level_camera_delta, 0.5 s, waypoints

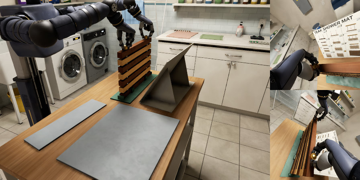R -55 257 994, 0 100 -1, 68 1 73, 18, tips 14 31 124, 23 65 125, 6 62 125, -10 40 59, -21 40 54. L 68 256 1245, -1 100 1, -100 -1 -1, 18, tips 16 -30 124, 23 -63 126, 6 -64 125, -10 -41 57, -22 -40 52. Base. Camera 550, -1 46 89, 100 1 0

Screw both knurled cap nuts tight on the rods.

R500500501500604499484t503514496i499494498m500494498r499502497l500501498 L501500501500606500485t501485496i499507498m500506497r500499499l500499499 B500500500
